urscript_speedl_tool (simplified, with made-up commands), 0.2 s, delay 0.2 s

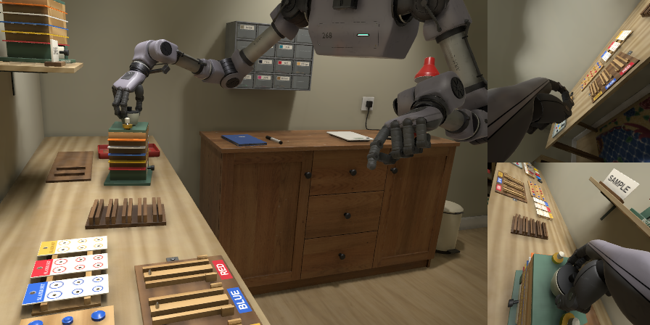R -355 185 1233, -2 100 -1, -42 -2 -91, 50, tips 15 14 124, 23 79 125, 5 80 125, -12 43 56, -28 40 50. L 284 176 646, -10 85 -51, 83 36 44, 0, tips 32 -78 94, 26 -110 121, 5 -40 64, -11 -38 59, -27 -36 54. Base. Camera 396, 1 26 97, 100 -5 0

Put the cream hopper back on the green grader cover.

right: speedl(in_tool([0.000, 0.000, 0.020, 0.00, 0.00, 0.00]), a=5)
right: rq_move(161)
right: set_thumb([0.000, 0.000, 0.000])
right: set_index([0.000, 0.000, 0.000])
right: set_middle([0.000, 0.000, 0.000])
right: set_ring([0.000, 0.000, 0.000])
right: set_little([0.000, 0.000, 0.000])
left: speedl(in_tool([0.000, 0.000, 0.000, 0.00, 0.00, 0.00]), a=5)
left: rq_move(255)
left: set_thumb([0.000, 0.000, 0.000])
left: set_index([0.000, 0.000, 0.000])
left: set_middle([0.000, 0.000, 0.000])
left: set_ring([0.000, 0.000, 0.000])
left: set_little([0.000, 0.000, 0.000])
set_base([0.000, 0.000, 0.00])
